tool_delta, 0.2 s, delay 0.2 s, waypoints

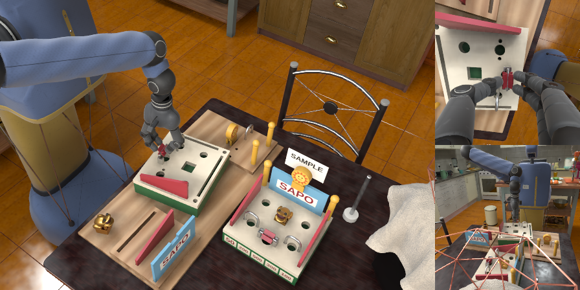R -138 991 896, -5 100 1, -91 -5 41, 19, tips 0 -20 176, 15 21 178, -15 21 178. Base. Camera 1139, 3 74 67, 100 -3 0

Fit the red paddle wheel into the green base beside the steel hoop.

R494500512500499501485t500508497i500494498m500494498 B499501500
